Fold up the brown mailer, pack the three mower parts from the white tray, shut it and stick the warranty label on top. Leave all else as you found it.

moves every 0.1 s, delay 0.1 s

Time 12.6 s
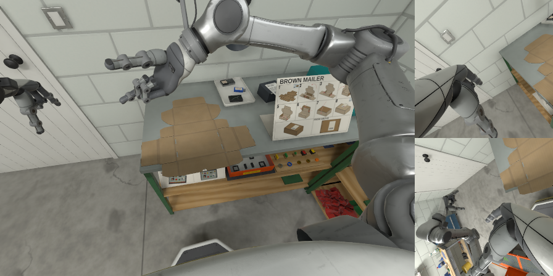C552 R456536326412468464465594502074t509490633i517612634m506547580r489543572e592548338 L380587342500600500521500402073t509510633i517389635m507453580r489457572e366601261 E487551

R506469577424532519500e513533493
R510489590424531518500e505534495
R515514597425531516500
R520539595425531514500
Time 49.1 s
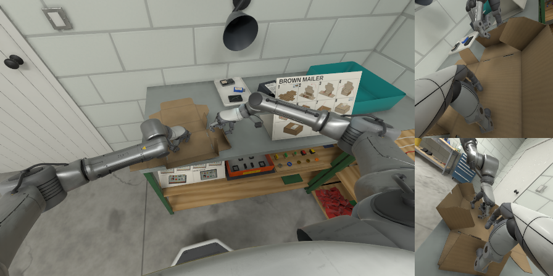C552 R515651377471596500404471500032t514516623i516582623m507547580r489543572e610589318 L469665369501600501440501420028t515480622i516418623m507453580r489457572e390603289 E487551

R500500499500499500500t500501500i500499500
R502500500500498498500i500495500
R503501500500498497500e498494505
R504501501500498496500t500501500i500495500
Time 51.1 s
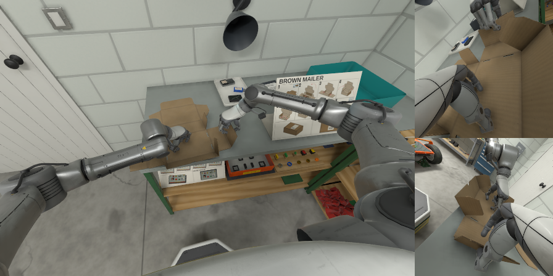C552 R525652378497600499401497484014t515521622i520556622m507547580r489543571e607581324 L469665369501600501440501420028t515480622i516418623m507453580r489457572e390603289 E487551

Rt501520495i503485490r500500497
Rt500514496i502490494m500500497r500500497
Rt501518496i502487494m500500497r500500497
Rt501517496m500500497r500500497
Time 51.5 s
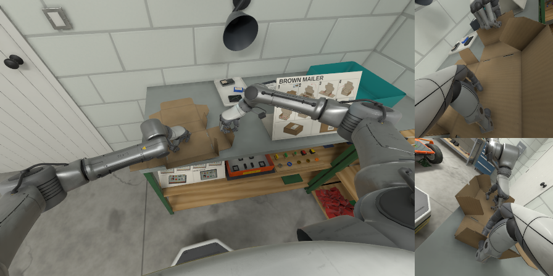C552 R525652378497600499401497484000t517532620i522547618m507547575r489544567e607581324 L469665369501600501440501420028t515480622i516418623m507453580r489457572e390603289 E487551

Rt501518495m500500497r500501497
Rt501519493i503487490m500500497r500501497
Rt502519493m500500497r500501497
Rt501519493m500500497r500501497
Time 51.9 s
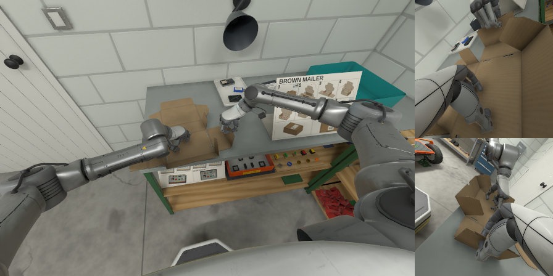C552 R525652378497600499401497484000t517532622i522546619m507547571r489544563e607581324 L469665369501600501440501420028t515480622i516418623m507453580r489457572e390603289 E487551

Rt501519493m500501498
Rt501519493m500501498r500501499
Rt501519493r500501499
Rt501519493m500501499
Rt501519493
R499501500t501519493
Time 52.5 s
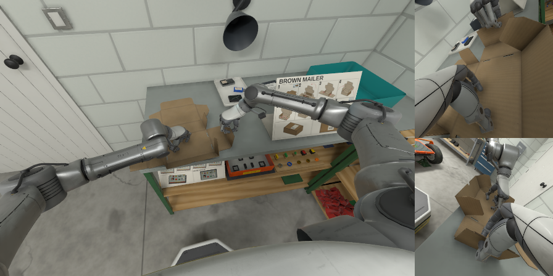C552 R525652378497600499401497484000t517532622i522546619m507549568r489546560e607581324 L469665369501600501440501420028t515480622i516418623m507453580r489457572e390603289 E487551

Rt501519493 Li500494503
Rt501519493
Rt501519493
Rt501519493
R499493500500500501500t501519493
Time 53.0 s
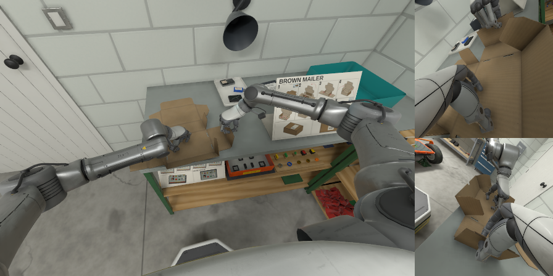C552 R524652378497600499401497484000t517532622i522546619m507549568r489546560e607581324 L469665369501600501440501420028t515480622i516418623m507453580r489457572e390603289 E487551

R497481500500500502500t501519493
R493472498t501519493
R488470497t501519493
R482473495500500497500t501519493
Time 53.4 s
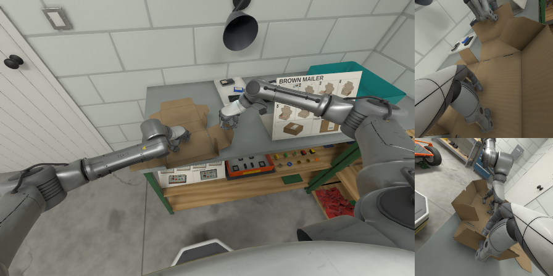C552 R521642377495600499401495484000t517532622i521546619m507549568r489546560e608577325 L469665369501600501440501420028t515480622i516418623m507453580r489457572e390603289 E487551

R477476494501500493500t501519493i503486489e488483514
R473480493502500490500t501519493
R471484492502500488500t501518493
R468488491502500487500t501518493
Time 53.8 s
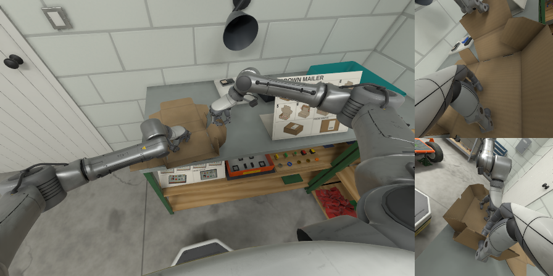C552 R511634375508600501402508484000t517533622i521546620m507549568r489546560e602571331 L470664369501600501440501420028t515480622i516418623m507453580r489457572e390603289 E487551

R467491491503500486500t501518493 Lt499503502
Rt501518493
R505496501500500503500t501518493
R523499506498500512500t501518493i504485487 Li500495503
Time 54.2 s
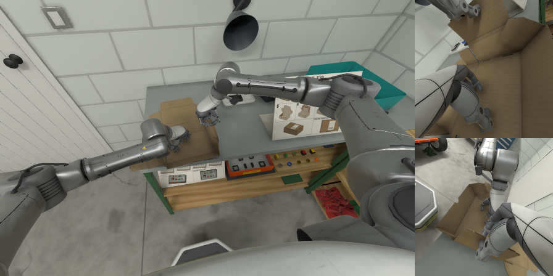C552 R507632373515599502402516484000t517533622i521547620m507549568r489546560e596569335 L470664369501600501440502420028t515479622i516418623m507453580r489457572e391603288 E487551

R529501508497499516500t501518493
R529504507497500516500t501518493
R527507507497500515500t501518493 Lt499504503i500496503
R521505506498500511500t501518493
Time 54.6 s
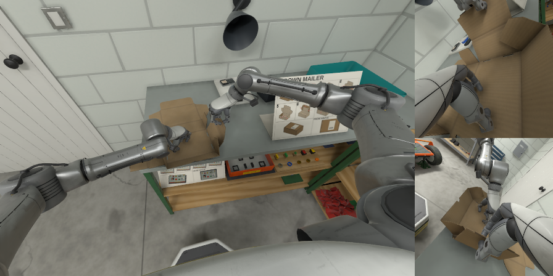C552 R517635376492600498402492483000t517533622i521546620m507549568r489546560e607574326 L470664369501600501440502420028t515479622i516418624m507453580r489457572e390603288 E487551

R511502503t501518493
Rt501518493 Li500496502
Rt501518493
Rt501518493 Lt499505502
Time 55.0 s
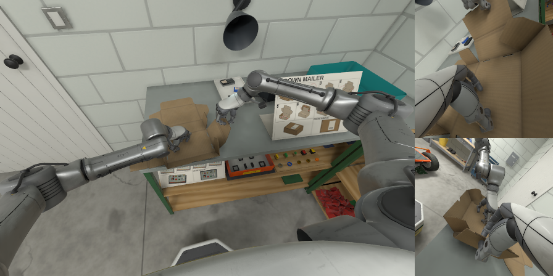C552 R518635376490599498402489484000t517533622i521547620m507549568r489546560e609575325 L470664369501600501440501420028t515479622i516418624m507453580r489457572e390602289 E487551

R500497500500500500500t501518493
Rt501518493
Rt501518493
Rt501518493 Li500497502
R500500499t500511496i502490492 Lt499506502
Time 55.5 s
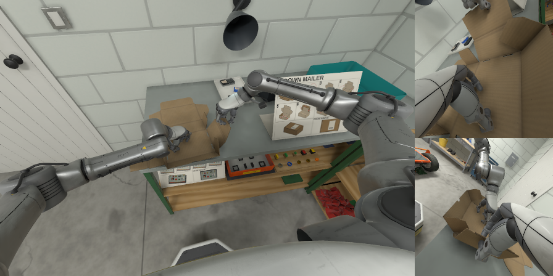C552 R518635376489599498402489483000t517533622i521547620m507549568r489546560e609575325 L470665369501600501440501420028t515480622i516418623m507453580r489457572e390602289 E487551

Rt500502500i500498499
Rt500499500i500501500
Li500497503
R499500500t500499499i500501500
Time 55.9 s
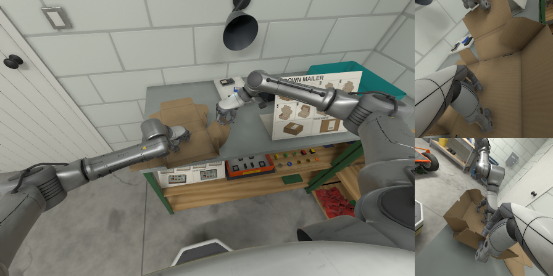C552 R518635376489599498402489484001t516531623i521548621m507549568r489546560e609575325 L470665369501600501441501420028t515480622i516418623m507453580r489457572e390603289 E487551

hold
Rt499496500i499504501
Rt499492500i498512502m500501503r500498504
Rt498490500i497518502m500498507r500499506
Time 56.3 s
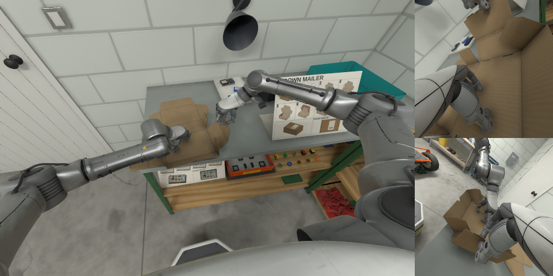C552 R518635377489599498402489484012t515525622i520556622m507549570r489545562e609575325 L470665369501600501441502420028t515480622i516418623m507453580r489457572e390603289 E487551

Rt498490502i497521502m500499505r500499506
Ri498515501m500499507r500499506
Ri499509500m499500506r500499505
R500495499r500499504
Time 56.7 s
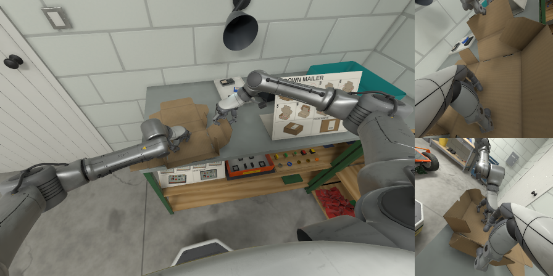C552 R518635377489599498402489484028t514517624i517574623m507547578r489544569e609575325 L470665369501600501441502420028t515480622i516418623m507453580r489457572e390603289 E487551

R501484500500500501500i500501500
R499476505500500502500m500500501
R491480514502500501500t500501499
R482490525505500500500t501502498
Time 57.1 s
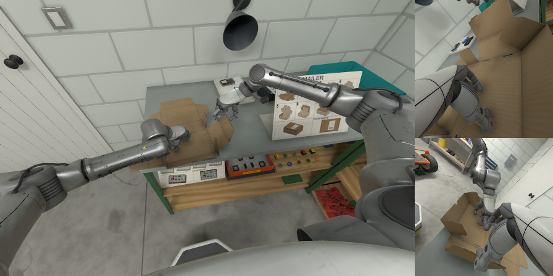C552 R517628379488599499402488483028t514517624i517576623m506547580r489543571e608573326 L469665369501600501441502420028t515480622i516418623m507453580r489457572e390603289 E487551

R474503534507499498500 Lt499506503
R471512539509499497500t501502499
R469516541510500496500t501502499e456506520
R471518539510500496500t501503500e455505518
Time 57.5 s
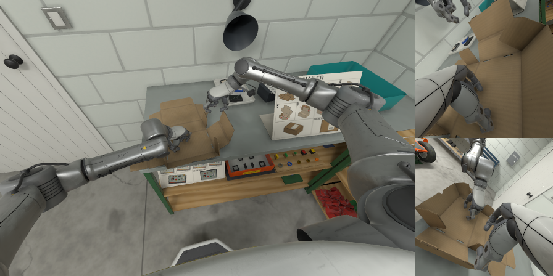C552 R506632396491599510402493481026t515520622i517576623m506547580r489543571e593575334 L470665369501600501441501420028t515480622i516418623m507453580r489457572e390603289 E487551

R473522535509499497500t501503500e455508514
R479529527507499498500t501503500e461511509
R489536515t501503500
R496538505t501503500
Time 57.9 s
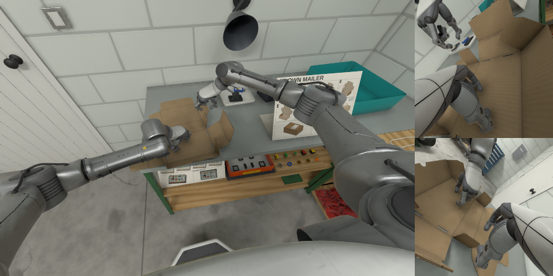C552 R498645408494598518402498480021t515524622i517576623m506547580r489543571e577579339 L470664369501600501440501420028t515480622i516418624m507453580r489457572e390603289 E487551

R500536501502501500500
R500528500
R500515499
Lt499507502
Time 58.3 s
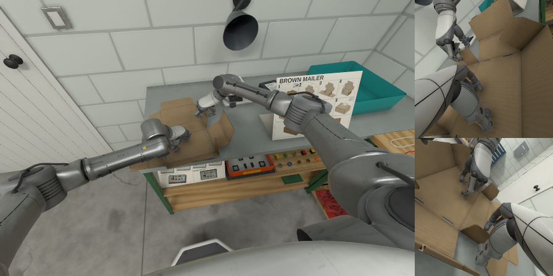C552 R498654408494598520402498480020t516525622i517575623m506547579r489543571e574585337 L470664369501600501440501420028t515480622i516418624m507453580r489457572e390603289 E487551

Rm500500502 Li501497502
hold
hold
Rt500502500i500498500
Rt501505500i501495500
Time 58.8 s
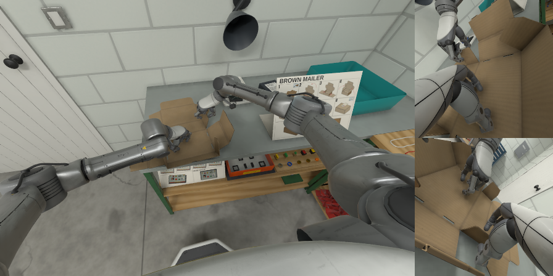C552 R498655408494598520402498480018t516527622i517575623m506547580r489543571e574586337 L470664369501600501441501420028t515480622i516418623m507453580r489457572e390603289 E487551

Li500498502
Rt501505500i501495500
Rt501504500i500495500
Rt501504500i500495500
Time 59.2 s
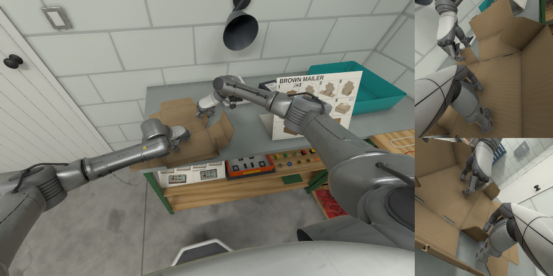C552 R498655408494598520402498480010t517532622i518569624m506547580r489543571e574585337 L470664369501600501441501420028t515480622i516418623m507453580r489457572e390603289 E487551

Rt501504500i500495500
Rt501504500i501495500
Rt501504500i501495500
Rt500504500i500495500
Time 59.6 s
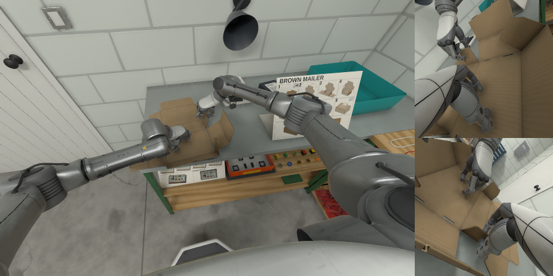C552 R498655408494598520402498480001t518538622i519563624m507547580r489543571e574585337 L470664369501600501441501420028t515480622i516418623m507453580r489457572e390603289 E487551

Rt501504500i500495500 Lt499507503
Rt500504500i500495500
Rt501504501i501495500
Rt500502499i500498498m500500499
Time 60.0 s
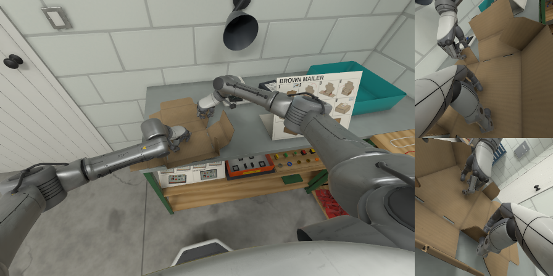C552 R498655408494598520402498480000t518541623i520558624m507547580r489543571e574585337 L470664369501600501441501420028t515480622i516418623m507453580r489457572e390602289 E487551

Rt500507497i501494496m500500497r500500498 Lt499508503
Rt501512494i502489492m500500496r500500497
Rt501514494i502487493r500500497
Rt501514494i503487493m500500497r500500497
Rt501514495m500500497r500500497
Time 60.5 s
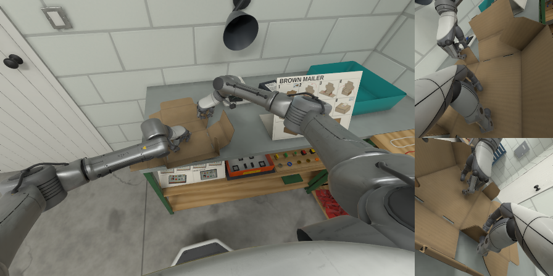C552 R498655408494598520402498480000t518543621i524557623m507547576r489543568e574586337 L470664369501600501440501420028t515480622i516418623m507453580r489457572e390602289 E487551

Rt501513494m500500497r500500497
Rt502514494m500500497r500501497
Rt502514494m500500497r500501497
R501497497503500500500t502514494m500500497r500501497
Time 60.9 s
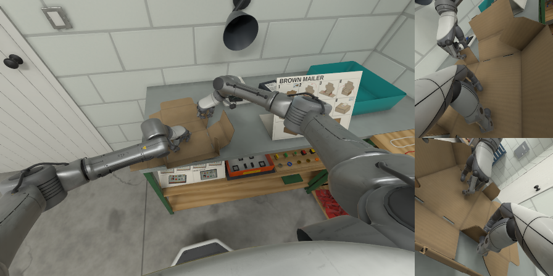C552 R498655408494598520402498480000t518542622i519557623m507547572r489544563e574586337 L470664369501600501440501420028t515480622i516418623m507453580r489457572e390602289 E487551

R503492488509500502500t502514494m500500497
R506488479514500503500t502514494m500501497r500501498
R507489473516500504500t501513494
R506492471516499505500t501513494i503486492r500502499
